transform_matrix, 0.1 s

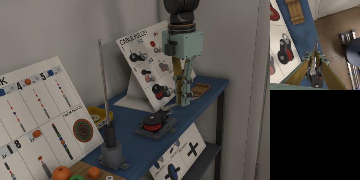R 685 -360 61, -1 0 -100, -91 42 1, 12. Camera 272 506 495, 54 -75 -38, -83 -56 -7
matrix: -0.418 -0.908 -0.011 0.685 -0.908 0.418 -0.001 -0.360 0.006 0.010 -1.000 0.061; gripper: 0.012

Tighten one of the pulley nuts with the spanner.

matrix: -0.578 -0.816 -0.030 0.669 -0.816 0.578 0.018 -0.351 0.002 0.035 -0.999 0.061; gripper: 0.000
